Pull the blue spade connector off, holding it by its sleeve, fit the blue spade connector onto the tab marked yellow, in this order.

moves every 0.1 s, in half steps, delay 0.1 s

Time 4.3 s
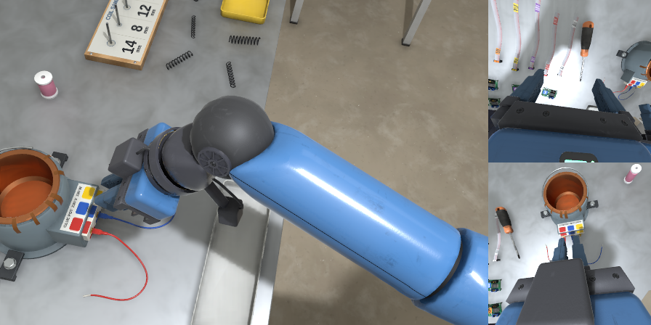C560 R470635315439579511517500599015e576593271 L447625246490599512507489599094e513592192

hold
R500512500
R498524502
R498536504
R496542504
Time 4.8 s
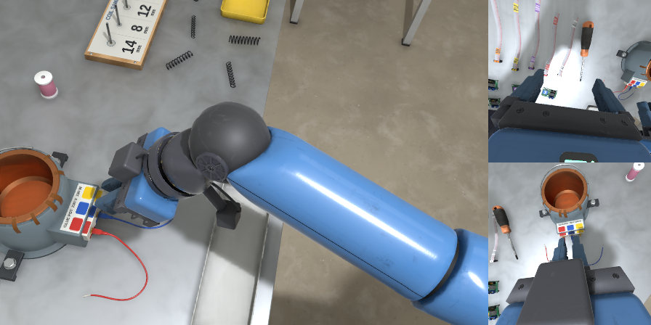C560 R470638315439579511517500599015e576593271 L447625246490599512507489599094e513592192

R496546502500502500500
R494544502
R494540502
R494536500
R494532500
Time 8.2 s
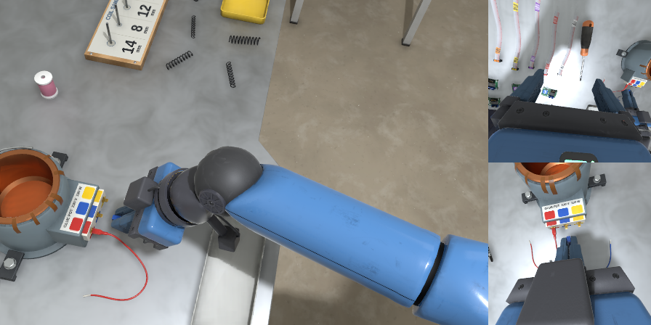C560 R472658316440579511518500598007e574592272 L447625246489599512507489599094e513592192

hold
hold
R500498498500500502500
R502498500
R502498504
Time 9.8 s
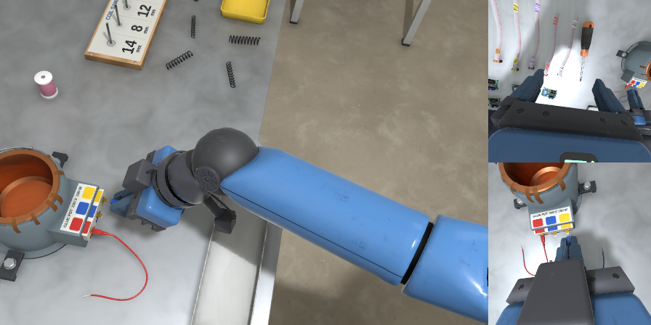C560 R470658322439579511518500598007e571589276 L447625246490599512507489599094e513592192

R492498500
R490496503
R488498501
R484498503500500502500
R482496503502498504500
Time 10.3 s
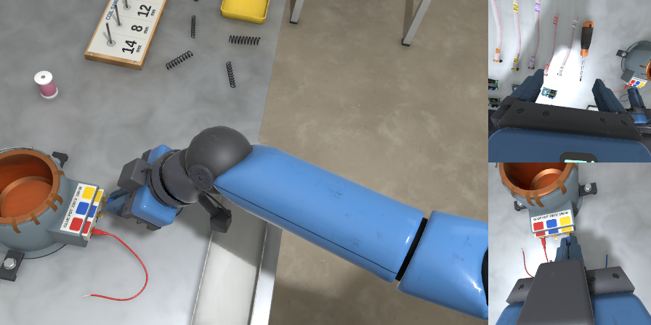C560 R468658322440579511518500598007e569588277 L447625246489599512507489599094e513592192

R478496505502496504500
R476496505500502504500
R478494503500508504500
R476494505502502504500
R474494505502492504500
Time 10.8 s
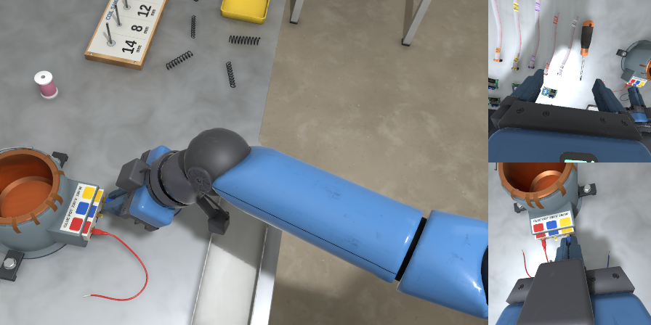C560 R468658322440579512520500598007e569588277 L448625246489599512507489599094e513592192

R474494505502498504500
R472494506502508506500
R472494506502502506500
R474494505502492504500
R474494505500496504500
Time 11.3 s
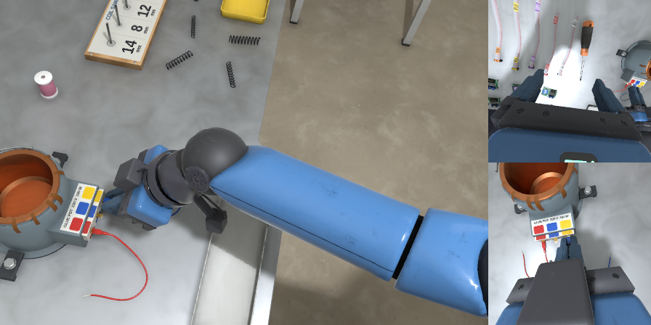C560 R467658322439579511518500598007e568587277 L448625246489599512507489599094e513592192

R474494503500502504500 L494504502
hold
R474494503502502506500
hold
hold
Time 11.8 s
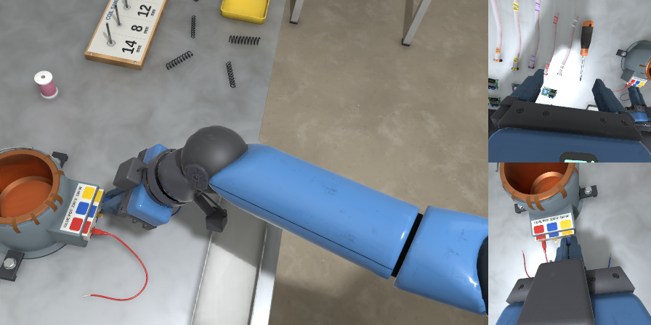C560 R467658322439579511518500598007e567587277 L448625246489599512507489599094e513592192

R482494503502500504500
R492496500502500502500
R500498498500500500500
R506500496
R506500496
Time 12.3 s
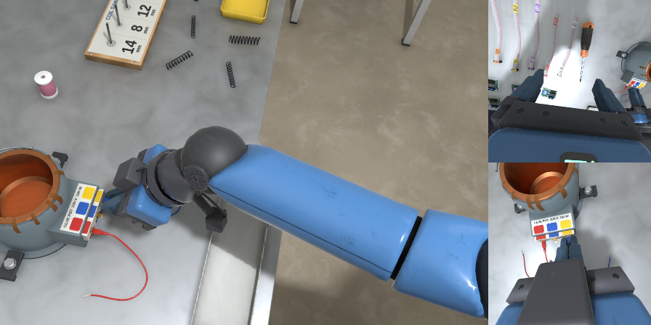C560 R467658322439579511518500598007e569588277 L446625246490599512507489599094e512592192

hold
hold
hold
R504500496500500498510
R502500498500500498508
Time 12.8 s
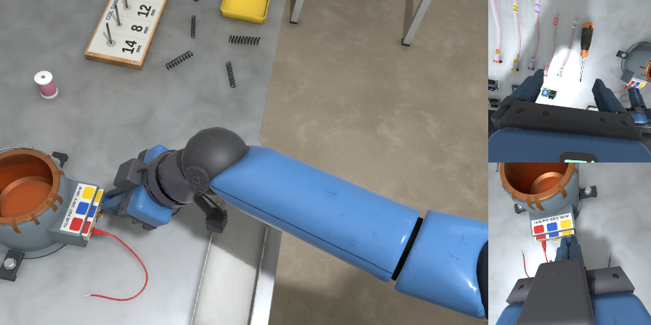C560 R467658322439578511518500598007e569588277 L446625246490599512507489599094e512592192

R502500498
R502498498
R504492498
R506484500
R510472499
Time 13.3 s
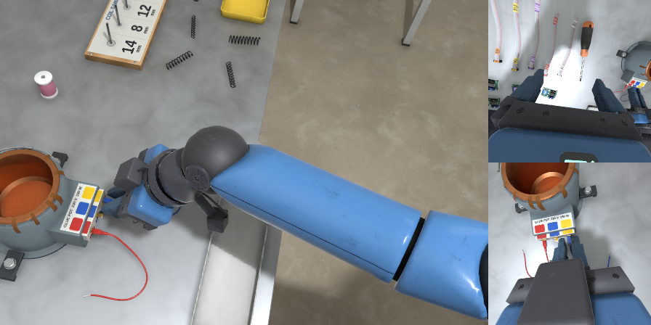C560 R468656322440579511518500598015e569588276 L447625246490599512507489599094e513592192

R512462497500500500540
R514452497500500500540
R516446497500500500540
R514442497500500500540
R514444497500500500540
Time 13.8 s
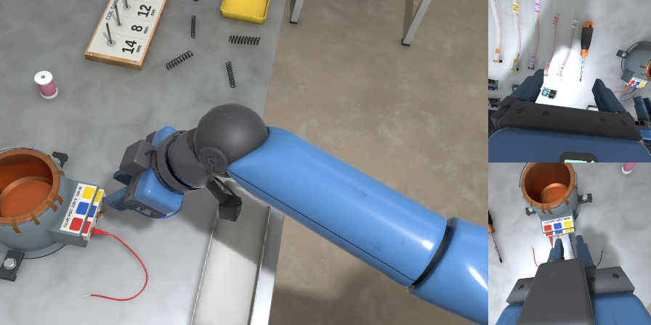C560 R471644321440579511518500598035e574591274 L447625246490599512507489599094e513592192

R512454499500500500540
R508468500498500500539
R504484500
hold
hold
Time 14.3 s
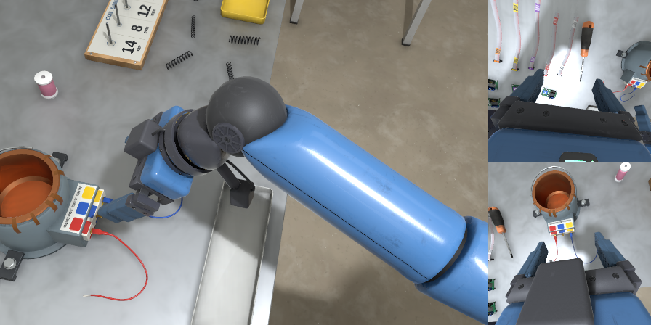C560 R474635321440579511518500598094e577593273 L447625246490599512507489599094e512592192

hold
hold
hold
hold
hold
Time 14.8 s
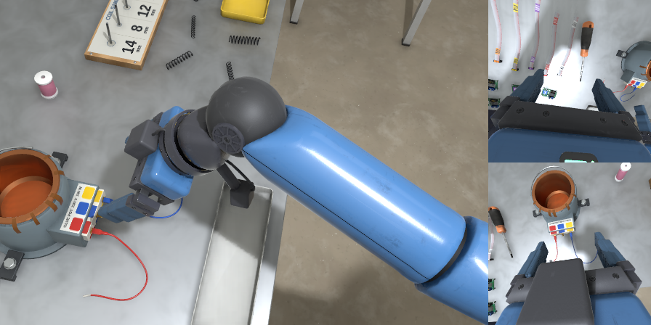C560 R473635321440579511518500598094e577593273 L447625246490599512507489599094e512592192

hold
hold
hold
hold
hold
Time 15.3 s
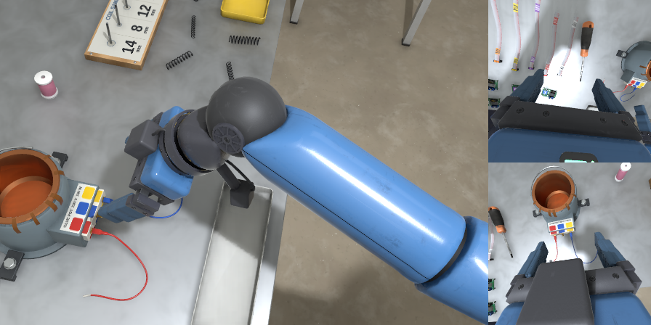C560 R473635321440579511518500598094e577593273 L447625246490599512507489599094e513592192

done
